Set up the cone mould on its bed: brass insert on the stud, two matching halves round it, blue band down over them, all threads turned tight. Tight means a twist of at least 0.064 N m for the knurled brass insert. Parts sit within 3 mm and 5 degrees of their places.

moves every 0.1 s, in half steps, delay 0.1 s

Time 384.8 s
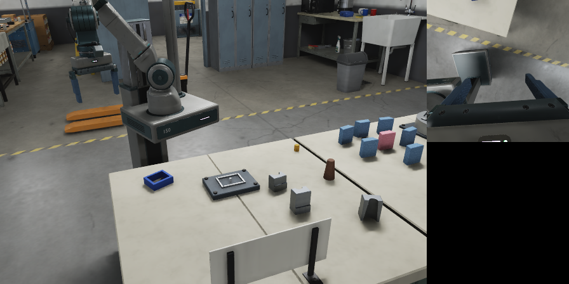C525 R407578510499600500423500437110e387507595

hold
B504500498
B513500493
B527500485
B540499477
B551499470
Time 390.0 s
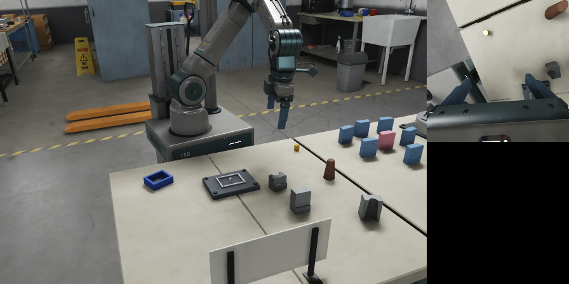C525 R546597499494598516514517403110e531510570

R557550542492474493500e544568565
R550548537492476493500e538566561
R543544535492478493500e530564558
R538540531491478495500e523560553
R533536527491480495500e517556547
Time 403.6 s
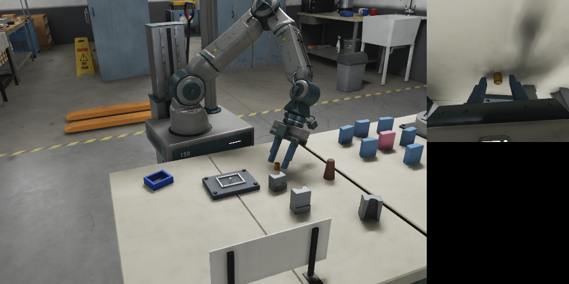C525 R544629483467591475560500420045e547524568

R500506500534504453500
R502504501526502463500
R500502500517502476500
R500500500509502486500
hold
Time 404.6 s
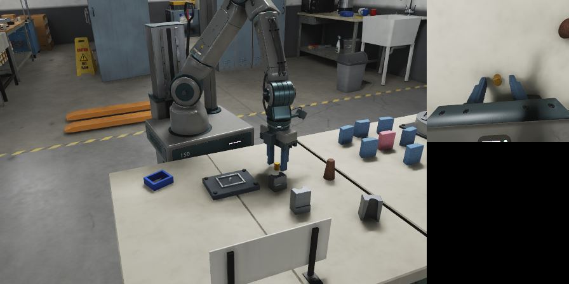C525 R544630483500600500557500418045e527506540

Re542528537
R500502500e549534541
Re552540544
Re552548544
Re554554545
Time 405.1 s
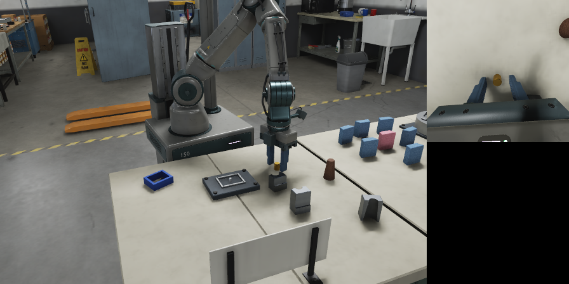C525 R544630483500600500557500418045e538513549

Re556562546
Re556570544
Re555578541
Re552584538
Re550590533
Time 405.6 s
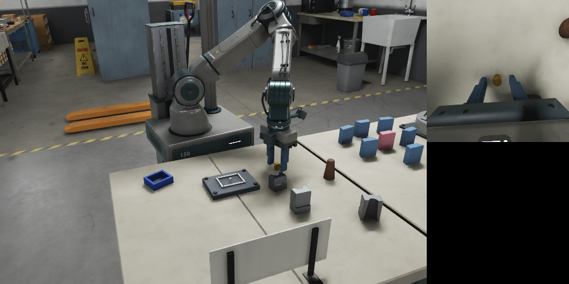C525 R544630483500600500557500418045e552529560

Re547598528
Re542600526
Re527574514
hold
hold
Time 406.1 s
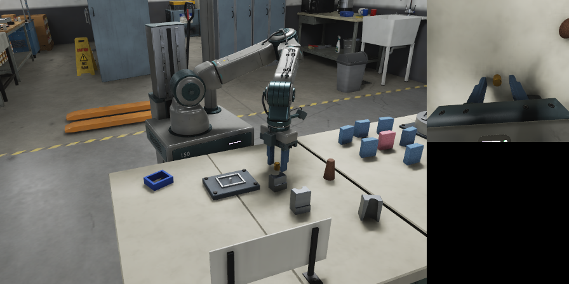C525 R544630483500600500557500418045e562552567

hold
R500500500500498500460
R500500500500498500460
R500500500500500500460
R500500500500500500484
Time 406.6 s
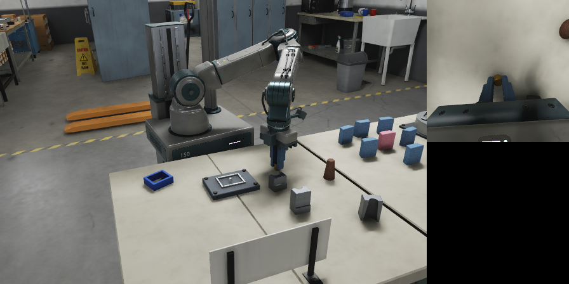C525 R544630483500600500558500418016e562552567

hold
hold
R498494499
R498482499
R494462498500502500500e493484502
R489440494e490474498
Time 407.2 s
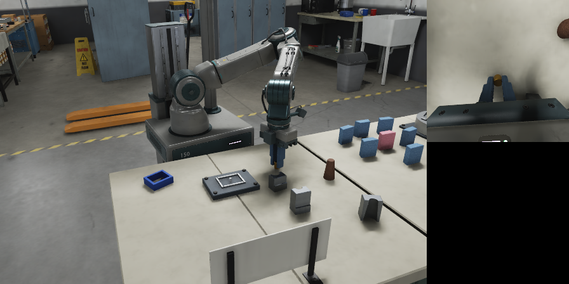C525 R544628483500600500558500418016e562551567

R472430483502504501500e490466486
R452432470502504501500e490460464
R427448456500506500500e492464442
R407468445500508500500e492470418
R393490438500510500500e492478399
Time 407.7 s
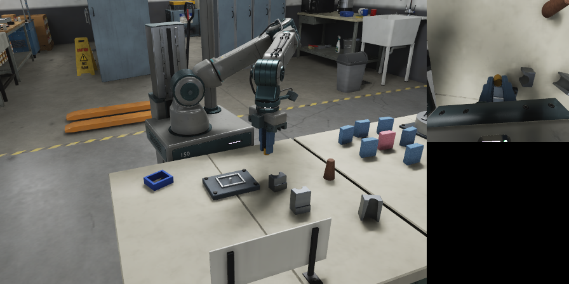C525 R532613476500600500554500416016e560543561

R390504434500510500500e490486388
R402518443499508502500e489494396
R424534457e490504416
R452540474499502502500e495512443
R479536488e500514470
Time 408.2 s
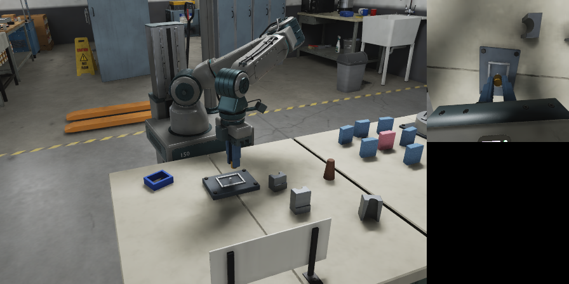C525 R508617462500600501549501413016e557540535

R495524496e502510488
Re503506499
hold
hold
hold
R500502500
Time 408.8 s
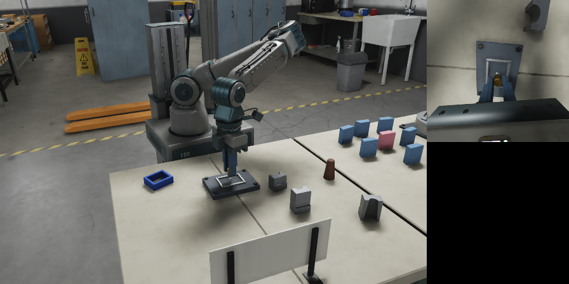C525 R507621461500600500548501413016e557542531

R501506503
R501508503
R502510501
R500510500
R500508500
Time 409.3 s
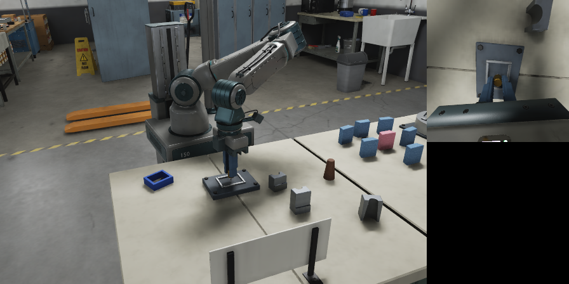C525 R507623462500600500549501413016e557542531

R500508500
R500508500
R500510500
R500500500
hold
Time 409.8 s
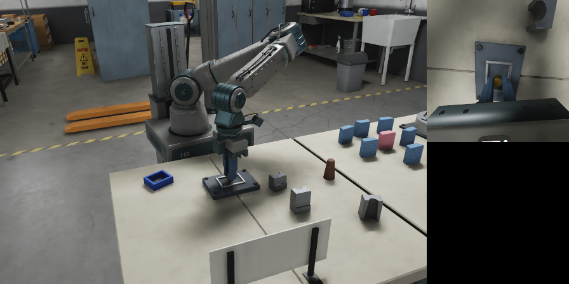C525 R507625462499600500548501413016e557543530

hold
hold
hold
hold
R502494501
